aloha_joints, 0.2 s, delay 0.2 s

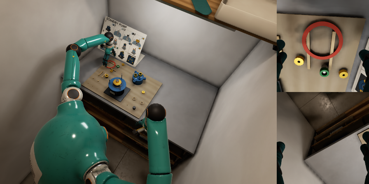R joints -5 140 77 104 -39 104 154, 325 -180 358, 0 0 -100, 0 100 0, 126, tips 0 -75 146, 12 74 147, -12 74 147. L joints 98 98 -85 65 -71 82 18, 483 616 77, 0 -1 -100, 87 50 -1, 126, tips 0 72 146, 12 -71 147, -12 -71 147. Torso joints 400. Base. Camera 72 -377 1145, 36 45 -82, 87 -49 11
[1.715, 1.709, -1.492, 1.131, -1.244, 1.437, 0.316, 1.00, 0.000, 0.072, 0.146, 0.012, -0.071, 0.147, -0.012, -0.071, 0.147, -0.092, 2.449, 1.336, 1.814, -0.675, 1.815, 2.690, 1.00, 0.000, -0.075, 0.146, 0.012, 0.074, 0.147, -0.012, 0.074, 0.147, 0.400, 0.000, 0.000, 0.000]

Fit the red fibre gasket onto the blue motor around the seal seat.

[1.677, 1.726, -1.467, 1.132, -1.240, 1.430, -0.059, 0.73, 0.000, 0.057, 0.146, 0.012, -0.050, 0.147, -0.012, -0.051, 0.147, -0.092, 2.448, 1.336, 1.814, -0.675, 1.815, 2.690, 1.00, 0.000, -0.075, 0.146, 0.012, 0.074, 0.147, -0.012, 0.074, 0.147, 0.400, 0.000, 0.000, 0.000]
